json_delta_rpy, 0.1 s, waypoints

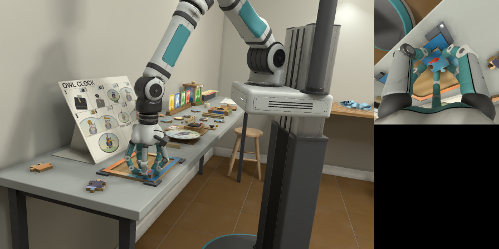R 477 290 25, 0 0 -100, 93 -36 0, 50, tips 0 -33 147, 30 -10 146, 19 26 147, -20 27 147, -30 -10 147. Base. Camera 403 1184 388, -5 -97 -23, -100 3 6

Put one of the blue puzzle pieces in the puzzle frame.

{"arm": {"position": {"x": 0.3, "y": -0.9, "z": -0.2}, "rotation": {"roll": 0.0, "pitch": -0.1, "yaw": 0.1}, "grip": 0.31, "thumb": {"thumb_x": 0.0, "thumb_y": -0.1, "thumb_z": 0.0}, "index": {"index_x": 0.7, "index_y": 0.2, "index_z": 0.1}, "middle": {"middle_x": -0.5, "middle_y": 0.5, "middle_z": 0.0}, "ring": {"ring_x": -0.4, "ring_y": 0.0, "ring_z": 0.5}, "little": {"little_x": -0.9, "little_y": -0.1, "little_z": -0.1}}, "base": {"forward": 0.1, "left": 0.0, "turn_left": 0.0}}
